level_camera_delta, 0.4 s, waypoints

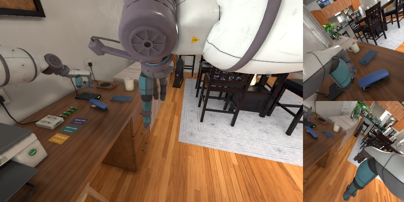R 7 217 337, 0 100 0, 26 0 97, 119, tips 21 -14 152, 30 130 154, 6 130 155. L -403 359 767, 15 98 14, -49 20 -85, 0, tips 30 -54 100, 26 -59 154, 8 -54 93. Camera 494, 0 51 86, 100 0 0

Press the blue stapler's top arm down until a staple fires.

R500500500 L498532494500500501500t500500500i500500500m500500500
